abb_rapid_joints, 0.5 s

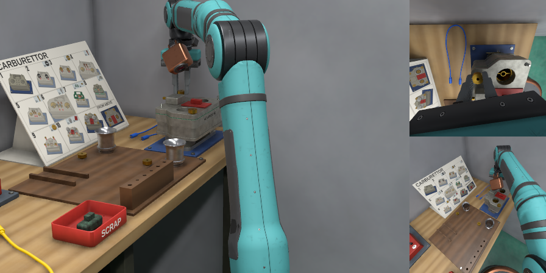R joints 19 16 77 0 87 -154, 781 -250 132, 0 0 -100, -71 -71 0, 22. Camera -736 673 539, 80 -53 -30, -55 -83 0
MoveAbsJ [19.2,16.1,76.7,0.1,86.7,-154.2], vmax, fine, tool0;
g_MoveTo 21.9;

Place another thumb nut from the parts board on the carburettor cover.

MoveAbsJ [19.2,16.2,77.0,0.1,86.5,-149.1], vmax, fine, tool0;
g_MoveTo 0.0;
